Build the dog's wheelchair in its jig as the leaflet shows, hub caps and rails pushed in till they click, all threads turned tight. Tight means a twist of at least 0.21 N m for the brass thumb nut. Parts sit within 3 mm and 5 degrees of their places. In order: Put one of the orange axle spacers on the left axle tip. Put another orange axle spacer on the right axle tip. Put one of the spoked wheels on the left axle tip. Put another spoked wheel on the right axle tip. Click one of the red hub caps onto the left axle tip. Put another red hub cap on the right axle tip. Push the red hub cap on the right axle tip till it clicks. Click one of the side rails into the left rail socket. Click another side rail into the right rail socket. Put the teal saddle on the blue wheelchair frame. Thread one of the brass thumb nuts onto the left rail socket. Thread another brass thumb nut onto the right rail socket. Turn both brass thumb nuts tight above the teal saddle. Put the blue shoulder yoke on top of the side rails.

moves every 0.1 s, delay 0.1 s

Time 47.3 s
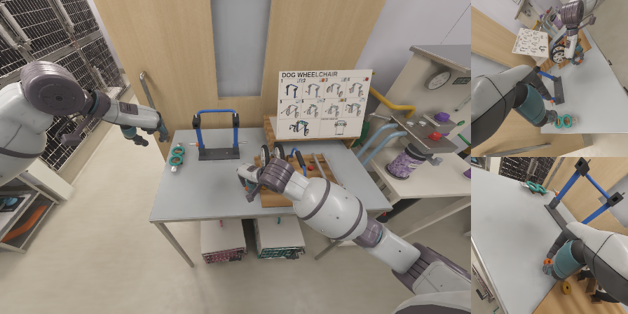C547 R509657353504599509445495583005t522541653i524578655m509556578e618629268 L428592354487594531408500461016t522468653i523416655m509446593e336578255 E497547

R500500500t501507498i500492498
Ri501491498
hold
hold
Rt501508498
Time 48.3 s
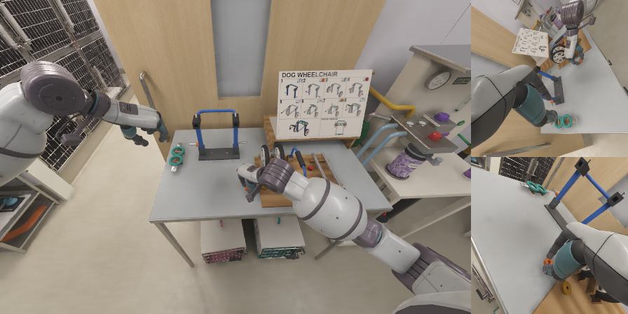C547 R509656352504599509445495583006t522540653i524578656m509556578e618629268 L428592354487594531408500461016t522468653i523416655m509446593e336578255 E497547

Rt500499500
Rt500499500i500501500
Rt500496500i499504500
Rt500491500i499508499m500499505
Ri499506499m500498509
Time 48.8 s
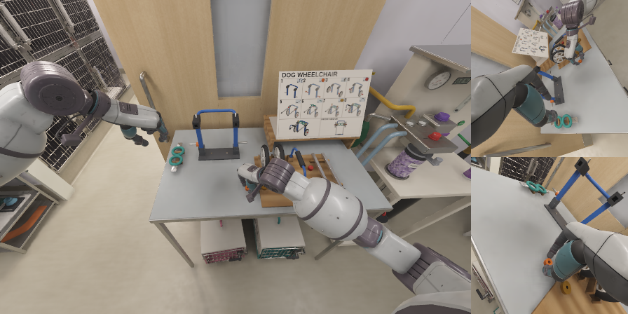C547 R509656352504599509445495583013t522536653i523583655m509556580e618629268 L428592354487594531408500461016t522468653i523416655m509446593e336578255 E497547

Rt500493500i500503499m500498509
Rt500495500m500500508
Ri500499500m500500503
Rm500500503
Rm500500503
hold
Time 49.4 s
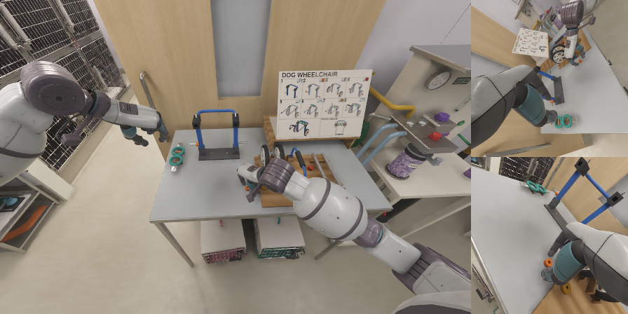C547 R509656352504599509445495583021t521529653i523586655m509554590e618629268 L428592354487594531408500461016t522468653i523416655m509446593e336578255 E497547

Rt500500501
hold
Rt500501501
hold
R499499500502500498500
R499497500504500495500t500501500
R497498499507500489500
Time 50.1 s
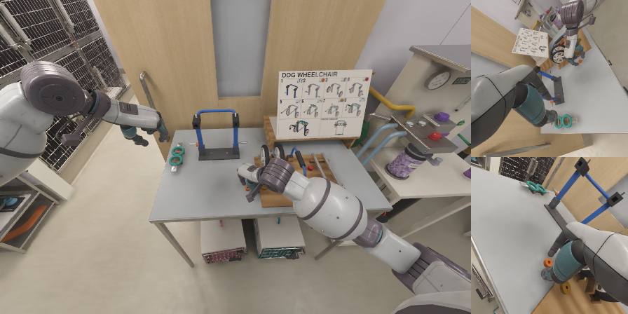C547 R509656352505599510445495583020t521529654i523585655m509554593e617629268 L428592354487594531408500461016t522468653i523416655m509446593e336578255 E497547

R496500498510500484500t500501499
R494502496514499478500
R494502496518499473500
R493502496519500470500
R494503496519500471500e472508516
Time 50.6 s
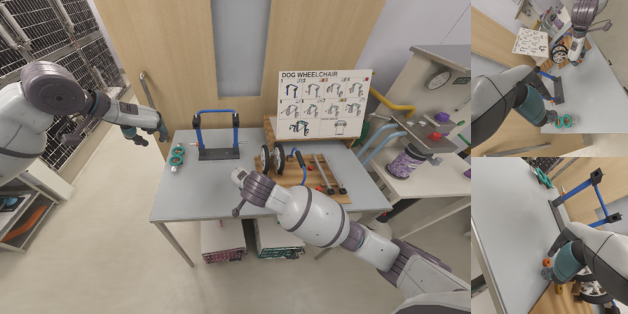C547 R508656352535589530443495582019t522530653i523585655m509554593e609632273 L428592354486594531408500461016t522468653i523416655m509446593e336578255 E497547

R495503496517500474500e477505514
R497503498514500479500
R497502499509501485500
R498502499506501490500
hold
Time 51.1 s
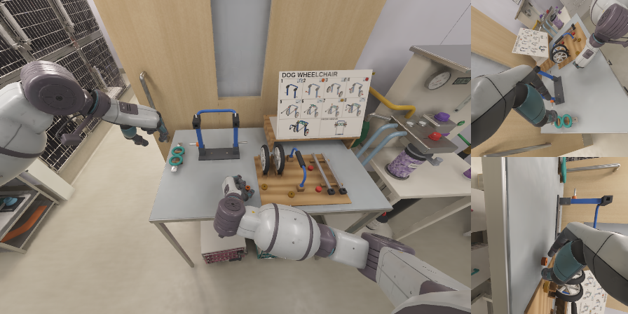C547 R507656352566557549442497581019t522530653i523585655m509554593e598636279 L428592354486594531408500461016t522468653i523416655m509446593e336578255 E497547

hold
hold
hold
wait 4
R500501499
hold
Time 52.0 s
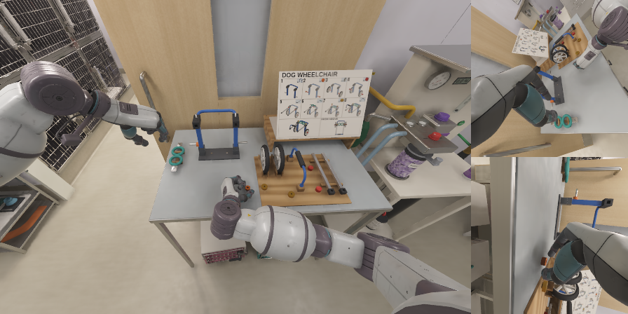C547 R507656352568553550442497582019t522530653i523585655m509554593e597636279 L428592354487594531408500461016t522468653i523416655m509446593e336578255 E497547

hold
hold
R499502501
R499504501
R500505500
R500504500
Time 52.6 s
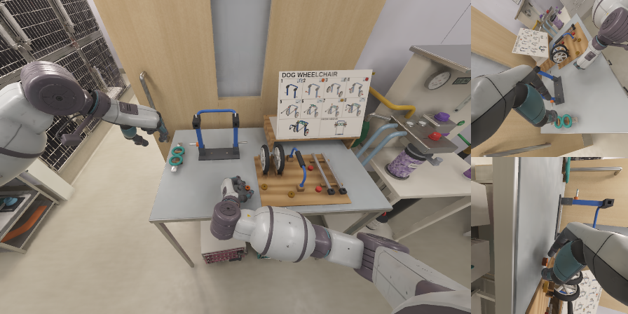C547 R507657352568553550442497582019t522530653i523585655m509554593e596636279 L428592354487594531408500461016t522468653i523416655m509446593e336578255 E497547

hold
R500501500
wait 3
R500502500
R500504500
R500500500
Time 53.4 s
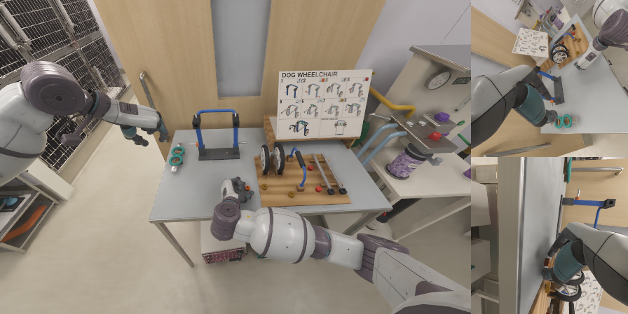C547 R507658352568553550442497582019t521531653i523585655m509554593e596637278 L428592354487594531408500461016t522468653i523416655m509446593e336578255 E497547

Rt501501500i500499500
Rt502506499i501494499m500500498
Rt501511498i501490498m500499496
Rt502512498i502489498
Rm500500496
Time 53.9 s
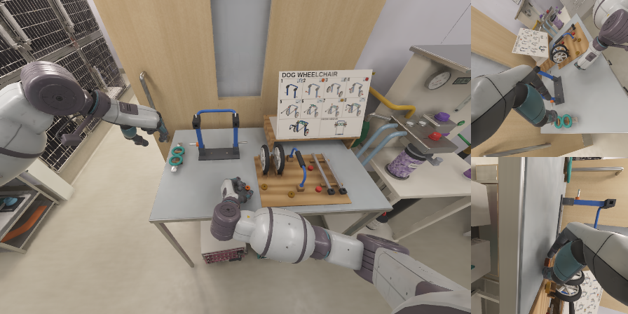C547 R507658352568553550442497582011t521535652i523580654m509554591e596637278 L428592354487594531408500461016t522468653i523416655m509446593e336578255 E497547

Rt501505499i501495499m500500496
R501500500t500499501i500500501m500500496
Rm500500496
R501500501m500500496
Rt500503500i500497500m500500496
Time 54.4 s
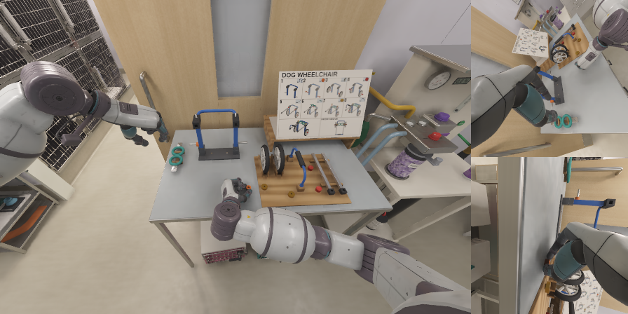C547 R507658352568553550442497582004t522540652i524576654m509553584e597636278 L428592354487594531408500461016t522468653i523416655m509446593e336578255 E497547

Rt500504499i500497499m500501497
Rt500504499i500496499m500501498
Rt500504499m500502498
hold
hold
